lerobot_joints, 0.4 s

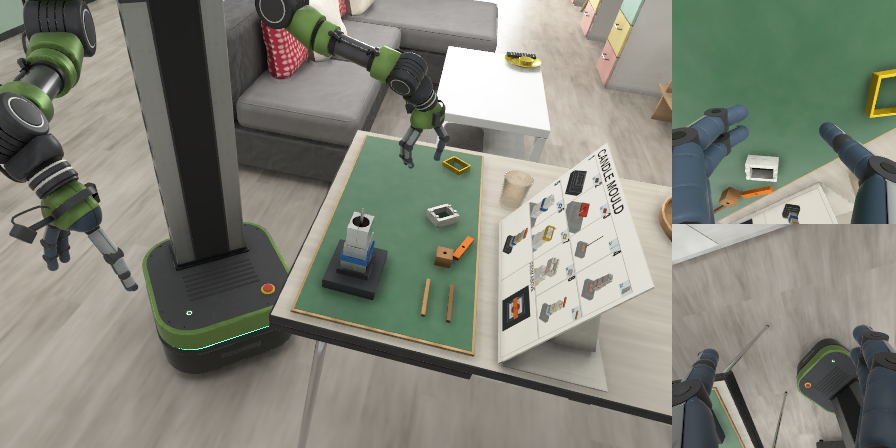R joints 14 11 83 37 -66 115, 600 -289 950, 13 -1 -99, -75 -66 -9, 126, tips 0 -75 146, 12 74 147, -12 74 147. L joints 39 -4 84 -31 -51 -114, 378 502 842, 15 -2 -99, 2 100 -1, 69, tips 0 44 145, 12 -42 146, -12 -42 147. Torso joints 800. Base. Camera 1228 -200 1518, -67 36 -65, 43 90 6
{"right_j1.pos": 14.4, "right_j2.pos": 10.6, "right_j3.pos": 83.2, "right_j4.pos": 36.9, "right_j5.pos": -65.8, "right_j6.pos": 115.3, "right_grip.pos": 100, "right_thumb_x.pos": 0.0, "right_thumb_y.pos": -74.9, "right_thumb_z.pos": 145.6, "right_index_x.pos": 11.5, "right_index_y.pos": 73.6, "right_index_z.pos": 146.7, "right_middle_x.pos": -11.5, "right_middle_y.pos": 73.6, "right_middle_z.pos": 146.7, "left_j1.pos": 39.4, "left_j2.pos": -4.5, "left_j3.pos": 83.7, "left_j4.pos": -31.4, "left_j5.pos": -50.6, "left_j6.pos": -113.5, "left_grip.pos": 55, "left_thumb_x.pos": 0.0, "left_thumb_y.pos": 43.8, "left_thumb_z.pos": 145.0, "left_index_x.pos": 11.5, "left_index_y.pos": -42.3, "left_index_z.pos": 146.4, "left_middle_x.pos": -11.5, "left_middle_y.pos": -42.3, "left_middle_z.pos": 146.6, "t1.pos": 800.1, "forward.pos": 0.0, "left.pos": 0.0, "turn_left.pos": 0.0}

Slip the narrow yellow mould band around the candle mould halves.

{"right_j1.pos": 14.4, "right_j2.pos": 10.6, "right_j3.pos": 83.3, "right_j4.pos": 36.9, "right_j5.pos": -65.8, "right_j6.pos": 115.4, "right_grip.pos": 100, "right_thumb_x.pos": 0.0, "right_thumb_y.pos": -74.8, "right_thumb_z.pos": 145.6, "right_index_x.pos": 11.5, "right_index_y.pos": 73.6, "right_index_z.pos": 146.8, "right_middle_x.pos": -11.5, "right_middle_y.pos": 73.6, "right_middle_z.pos": 146.8, "left_j1.pos": 51.0, "left_j2.pos": 9.1, "left_j3.pos": 65.8, "left_j4.pos": -35.5, "left_j5.pos": -47.9, "left_j6.pos": -108.4, "left_grip.pos": 55, "left_thumb_x.pos": 0.0, "left_thumb_y.pos": 44.1, "left_thumb_z.pos": 145.0, "left_index_x.pos": 11.5, "left_index_y.pos": -42.7, "left_index_z.pos": 146.4, "left_middle_x.pos": -11.5, "left_middle_y.pos": -42.8, "left_middle_z.pos": 146.5, "t1.pos": 800.1, "forward.pos": 0.0, "left.pos": 0.0, "turn_left.pos": 0.0}
